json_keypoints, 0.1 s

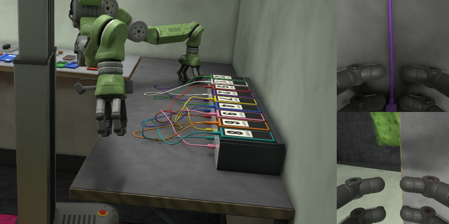R 161 -659 128, 7 -40 -91, 20 90 -38, 15, tips 18 -16 131, 18 15 130, -18 15 130, -18 -16 130. L 531 380 -2, -1 0 -100, -65 76 0, 16, tips 18 16 130, 18 -16 131, -18 -16 131, -18 16 131. Base. Camera 144 -1638 523, 14 94 -31, 99 -12 8
{"right": {"points": [152.5, -610.9, 237.2, 157.8, -674.6, 134.2, 164.7, -643.2, 121.0], "thumb": [18.4, -15.5, 130.8], "index": [18.4, 15.3, 130.3], "middle": [-18.4, 15.3, 130.2], "ring": [-18.4, -16.0, 130.3]}, "left": {"points": [531.7, 380.4, 118.5, 519.4, 393.4, -1.5, 542.7, 366.3, -1.5], "thumb": [18.1, 16.2, 130.2], "index": [18.4, -15.5, 130.9], "middle": [-18.4, -15.7, 130.9], "ring": [-18.4, 15.9, 130.9]}, "base": [0.0, 0.0, 0.000]}

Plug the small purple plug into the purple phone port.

{"right": {"points": [152.4, -611.0, 237.2, 157.7, -674.7, 134.1, 164.6, -643.3, 120.9], "thumb": [18.4, -15.4, 130.8], "index": [18.4, 15.2, 130.4], "middle": [-18.4, 15.2, 130.3], "ring": [-18.4, -16.8, 130.4]}, "left": {"points": [531.5, 380.3, 116.6, 519.4, 393.3, -3.4, 542.7, 366.3, -3.4], "thumb": [18.2, 16.4, 130.3], "index": [18.4, -15.4, 131.0], "middle": [-18.4, -15.6, 130.9], "ring": [-18.4, 16.2, 130.6]}, "base": [-0.1, 0.0, 0.000]}
